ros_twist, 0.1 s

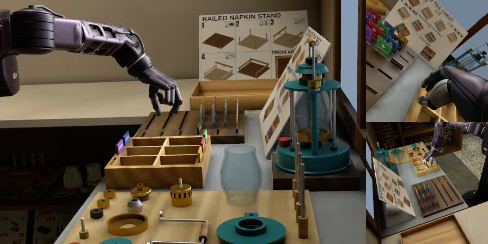R 508 -240 930, 0 3 -100, 97 -25 -1, 18, tips 13 24 105, 20 54 105, 6 55 105, -8 34 55, -18 33 50. Base. Camera 402 -1701 1263, 10 97 -24, 99 -12 -6

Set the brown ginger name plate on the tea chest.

twist: {linear: {x: 0.142, y: 0.147, z: -0.055}, angular: {x: -0.04, y: 0.01, z: 0.04}}
gripper: {position: 0.018}
thumb: {thumb_x: 0.000, thumb_y: 0.000, thumb_z: 0.000}
index: {index_x: 0.000, index_y: 0.000, index_z: 0.000}
middle: {middle_x: 0.000, middle_y: 0.000, middle_z: 0.000}
ring: {ring_x: 0.000, ring_y: 0.000, ring_z: 0.000}
little: {little_x: 0.000, little_y: 0.000, little_z: 0.000}
cmd_vel: {linear: {x: 0.000, y: 0.000}, angular: {z: 0.00}}
